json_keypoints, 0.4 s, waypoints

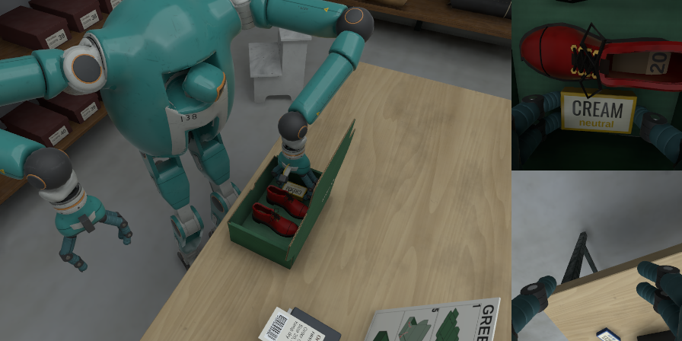R 363 -397 969, 16 1 -99, -9 100 0, 80, tips 0 -49 146, 12 48 147, -12 48 147. L 417 116 822, 8 4 -100, -92 -39 -9, 65, tips 0 42 145, 12 -40 146, -12 -40 147. Base. Camera 882 -384 1674, -52 40 -75, 62 78 -1
{"right": {"points": [344.0, -398.7, 1087.9, 367.3, -446.8, 969.3, 358.6, -347.0, 969.4], "thumb": [0.0, -49.4, 145.8], "index": [11.5, 48.0, 146.8], "middle": [-11.5, 48.0, 146.8]}, "left": {"points": [407.4, 111.4, 942.0, 378.3, 99.6, 818.6, 456.4, 132.5, 826.4], "thumb": [0.0, 42.1, 145.0], "index": [11.5, -39.8, 146.5], "middle": [-11.5, -40.2, 146.5]}, "base": [0.0, 0.0, 0.000]}

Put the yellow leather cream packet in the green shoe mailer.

{"right": {"points": [344.4, -398.6, 1088.3, 368.4, -454.1, 969.7, 358.4, -339.6, 969.9], "thumb": [0.0, -57.2, 145.6], "index": [11.5, 55.4, 146.6], "middle": [-11.5, 55.4, 146.6]}, "left": {"points": [406.5, 111.4, 939.8, 374.5, 98.5, 815.6, 460.5, 134.8, 825.2], "thumb": [0.0, 46.5, 144.8], "index": [11.5, -44.5, 146.4], "middle": [-11.5, -44.0, 146.5]}, "base": [0.0, 0.1, 0.000]}
